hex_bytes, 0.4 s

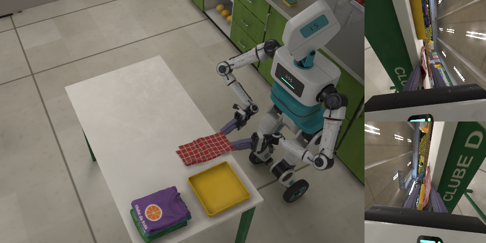R 221 1740 1359, -74 0 -68, 0 100 0, 36. L 272 1739 1260, -98 0 -22, 0 -100 0, 36. Base. Camera 2557, 0 77 64, 100 1 0

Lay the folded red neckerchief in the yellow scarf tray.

8007F28037E0800804B817FF80880081D8007F4B8D800800800
